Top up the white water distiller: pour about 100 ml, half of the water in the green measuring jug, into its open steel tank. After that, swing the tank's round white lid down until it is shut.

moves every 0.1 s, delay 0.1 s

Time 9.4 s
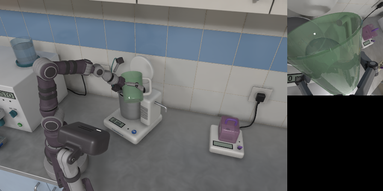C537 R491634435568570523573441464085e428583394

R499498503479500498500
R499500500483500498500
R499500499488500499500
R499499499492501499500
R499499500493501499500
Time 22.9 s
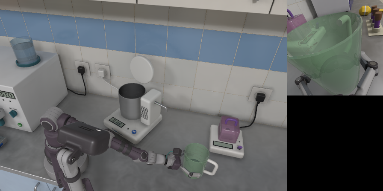C537 R552683380595530507507500400085e467643378

hold
hold
hold
hold
hold
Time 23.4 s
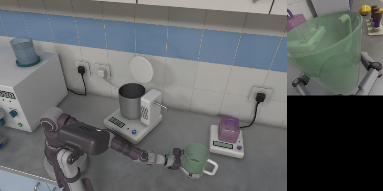C537 R552683380595530507507500400092e467644378

hold
R499499500
R496498499
R490494499
R482489499
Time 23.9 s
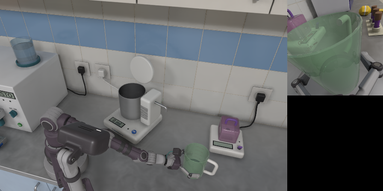C537 R552683380595530507507500400092e467643378

R474480499499499500500e501451485
R467471501497496501500
R466459507492491502500
R467449516486485504500
R472442530481478505500
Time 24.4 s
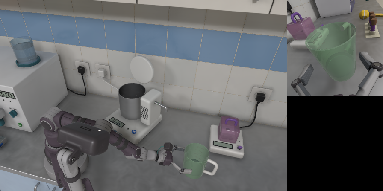C537 R542674381595531509511497401092e467624373

R477438544478474505500
R480438555477472504500
R482439562478472503500
R483442566479473502500
R482444570480473501500
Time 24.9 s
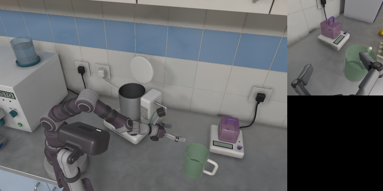C537 R533651397586542529542472414092e457599379

R480447572480473500500
R478450573481473500500
R476454574481472499500
R473458575481471498500
R469464576480468497500
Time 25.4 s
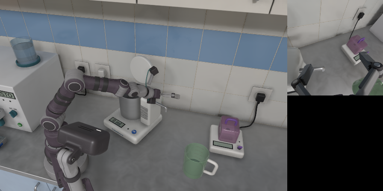C537 R525630425572553545569453446092e448590390

R465470576479465496500
R463481574478461495500
R461492571477458494500
R464503563478457494500
R469512552480459493500
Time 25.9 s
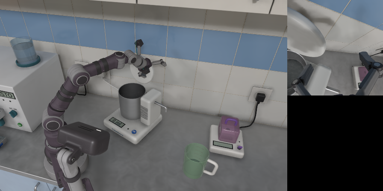C537 R512619455550565558580440499092e449592400

R477516537484466494500
R485515524489475495500
R492510513494485497500
hold
hold
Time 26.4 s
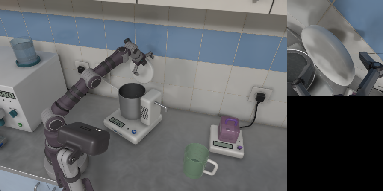C537 R502624470529575560565439545092e455603412

hold
hold
hold
hold
hold
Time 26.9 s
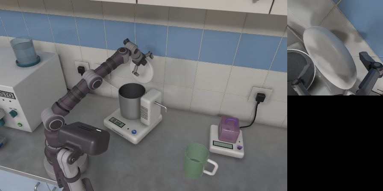C537 R502624471528575560564439547092e455604413

hold
hold
hold
hold
hold
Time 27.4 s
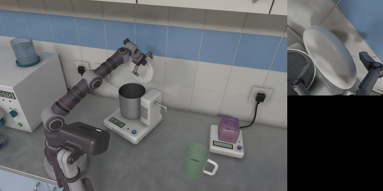C537 R502624471528575560564439547092e455604413

hold
hold
hold
hold
hold
